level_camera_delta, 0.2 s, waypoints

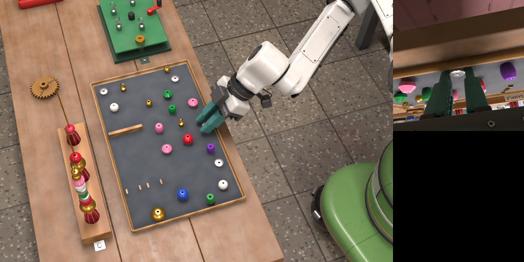R 18 1072 756, -61 77 -20, 31 0 -95, 21. Base. Camera 1095, 0 83 56, 100 0 0

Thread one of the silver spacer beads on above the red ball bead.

R500497500500500500498 B500500500
